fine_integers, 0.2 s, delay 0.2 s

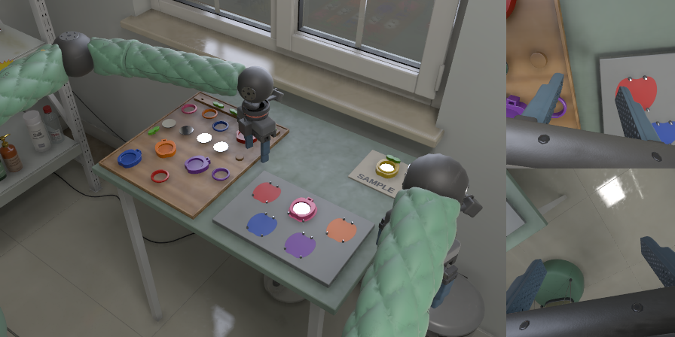R 775 -525 270, 0 0 -100, 0 -100 0, 110. L 876 63 88, 0 0 -100, 0 -100 0, 61. Camera 274 -820 995, 41 62 -67, 82 -57 -2
77470,-52512,26973,-31397,7,37,11000,87623,6322,8815,-31383,14,-15,6122

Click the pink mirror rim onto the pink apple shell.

77432,-52434,26883,-31415,19,41,11000,87494,16495,8801,-31179,3753,-38,6122
